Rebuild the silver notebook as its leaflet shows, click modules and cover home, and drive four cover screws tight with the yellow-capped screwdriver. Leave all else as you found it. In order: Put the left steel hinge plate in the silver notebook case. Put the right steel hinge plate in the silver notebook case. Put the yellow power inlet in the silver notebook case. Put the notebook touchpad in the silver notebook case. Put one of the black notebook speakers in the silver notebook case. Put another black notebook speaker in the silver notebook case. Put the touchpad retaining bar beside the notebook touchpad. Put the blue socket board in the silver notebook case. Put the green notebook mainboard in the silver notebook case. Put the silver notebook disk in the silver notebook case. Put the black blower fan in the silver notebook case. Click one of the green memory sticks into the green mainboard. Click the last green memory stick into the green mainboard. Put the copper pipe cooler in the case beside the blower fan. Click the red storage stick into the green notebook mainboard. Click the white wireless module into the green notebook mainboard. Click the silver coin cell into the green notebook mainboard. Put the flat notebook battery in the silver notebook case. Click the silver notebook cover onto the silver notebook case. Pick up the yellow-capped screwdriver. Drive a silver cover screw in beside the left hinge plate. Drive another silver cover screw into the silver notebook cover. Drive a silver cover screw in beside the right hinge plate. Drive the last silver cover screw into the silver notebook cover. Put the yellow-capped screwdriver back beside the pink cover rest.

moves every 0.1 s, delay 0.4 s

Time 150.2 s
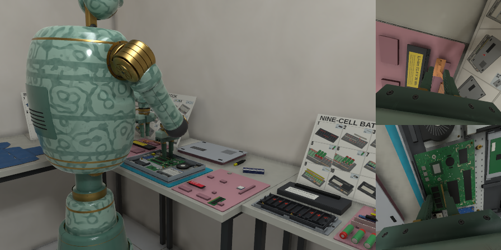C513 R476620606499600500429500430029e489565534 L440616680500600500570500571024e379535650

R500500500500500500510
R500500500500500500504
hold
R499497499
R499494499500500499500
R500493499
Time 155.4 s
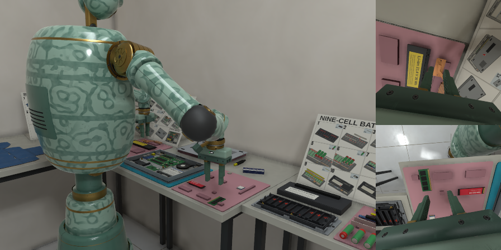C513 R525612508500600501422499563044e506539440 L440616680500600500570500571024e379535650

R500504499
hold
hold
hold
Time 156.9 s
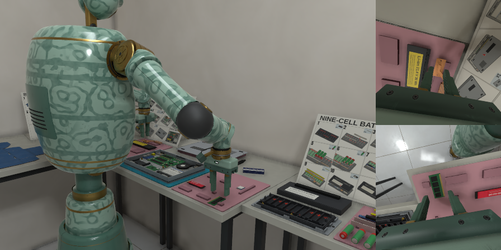C513 R528618503500600500427500568047e504540439 L440616680500600500570500571024e379535650

hold
hold
R499500500499500500464
hold
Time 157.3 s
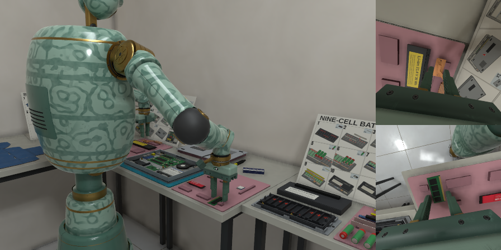C513 R527624503500600501427499568036e502544440 L440616680500600500570500571024e379535650

R500500500
hold
hold
hold
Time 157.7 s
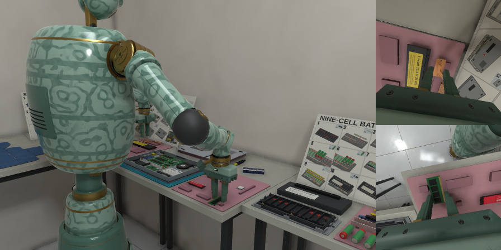C513 R527624503500600500427500568029e502544440 L440616680500600500570500571024e379535650

hold
R500490500
R499480501
R496474506500498500500e508486497
R491474514500494500500
R484483526500489500500
R477494536500484500500
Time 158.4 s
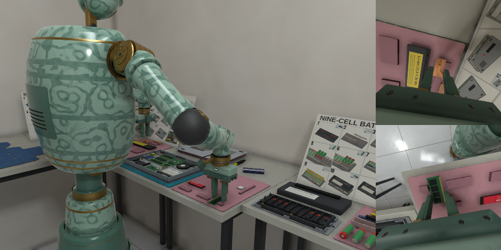C513 R527620503500600500427500568029e504541439 L440616680500600500570500571024e379535650

R473500543500481500500
R471500546500480500500e498539536
R470500546500480501500e497537540
R470500546501480501500e497533543
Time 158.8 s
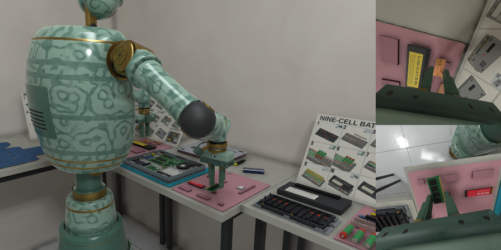C513 R522613511500600500419500559029e506544444 L440616680500600500570500571024e379535650

R471500545501480500500e497528544
R470499546500480500500e496525547
R471499546500480500500e495521549
R471500545500480500500e493518549
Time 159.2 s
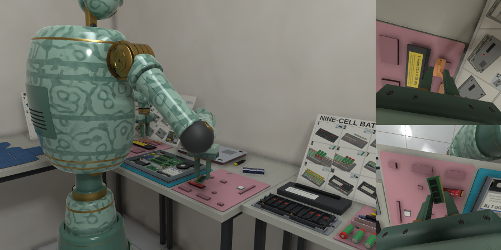C513 R510613530500600500405500533029e506559460 L440616680500600500570500571024e379535650

R470500545500480501500e491515550
R470499546500480501500e489511550
R470499546501480500500e487508550
R470499545501480500500e485505548
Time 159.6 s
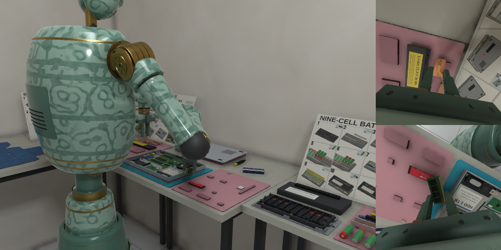C513 R498613550500600500400500503029e504568481 L440616680500600500570500571024e379535650

R471500545501480500500e483502548
R471500546500480500500e481499548
R471500546500479500500e480496547
R471499544501480500500e479493544
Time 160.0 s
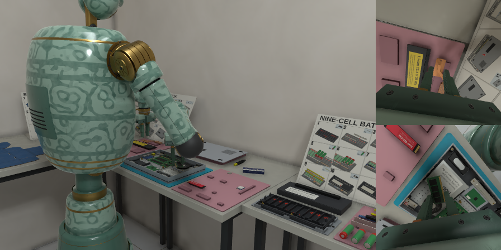C513 R486613569500600499404500474029e499572502 L440616680500600500570500571024e379535650

R473499540501481501500e481491539
R478500534501483501500e483490533
R485506523501489500500
R492511512
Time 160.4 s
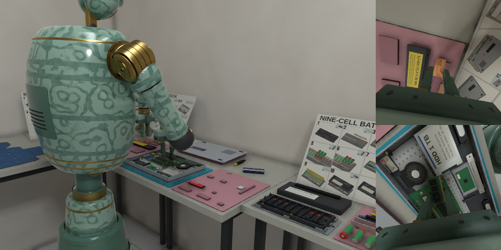C513 R473613591500600499418499443029e491570523 L440616680500600500570500571024e379535650

R497509504
R500503501501500501500
hold
R500500499
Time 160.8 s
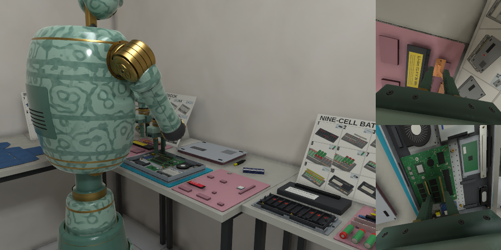C513 R466615602501600499429500430029e485567533 L440616680500600500570500571024e379535650

hold
hold
hold
R500500499
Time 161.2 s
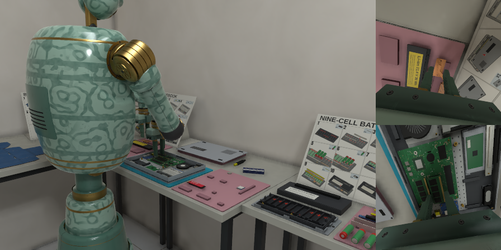C513 R466616602500600500429500430029e485567533 L440616680500600500570500571024e379535650

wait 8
R500504499
R500507499501500501500
R500508499
R500506499
R500505499
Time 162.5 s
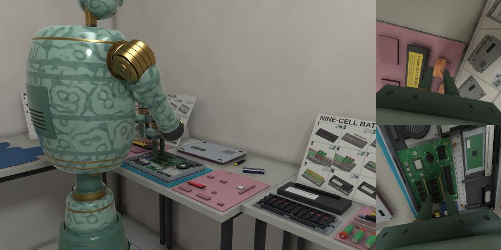C513 R466617602500600500429500430029e485567532 L440616680500600500570500571024e379535650

R500504500
hold
hold
hold
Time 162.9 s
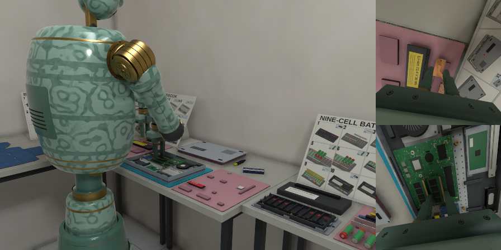C513 R466620602499600501429500430029e485568531 L440616680500600500570500571024e379535650

R500501499500500500510
R500501499500500500504
R501500499
R500497499499500500500
R500495499
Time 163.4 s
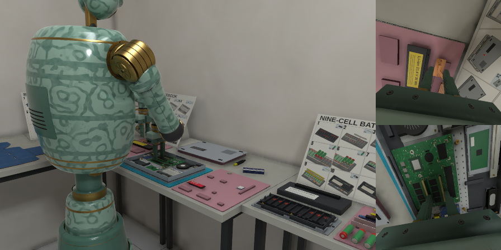C513 R465620602499600501429500430038e485568531 L440616680500600500570500571024e379535650

R500493500
R500495500
R500497500500500499500
hold
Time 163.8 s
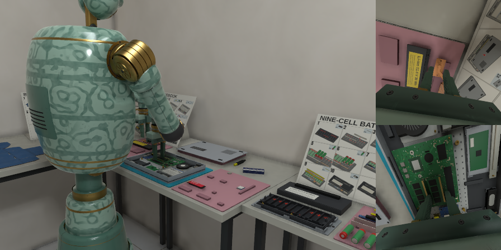C513 R466619602499600500429500430033e485568532 L440616680500600500570500571024e379535650

hold
hold
R506500496500500500467
R511500492
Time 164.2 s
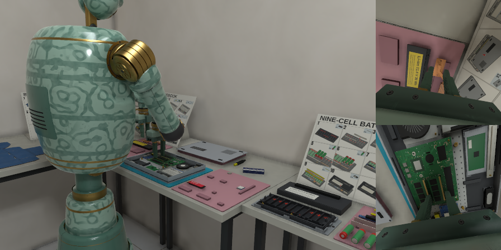C513 R466618602500600500429500430033e485568532 L440616680500600500570500571024e379535650

R509500493
R504501497
R500504499
R500506500
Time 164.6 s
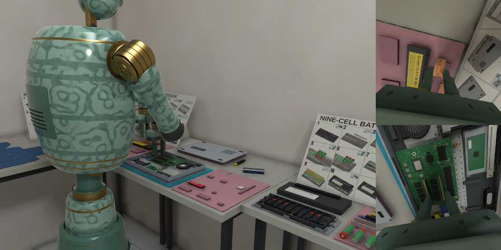C513 R468618601500600500429500430000e487568530 L440616680500600500570500571024e379535650

R500507500
R500507499
R500509499
R500510499
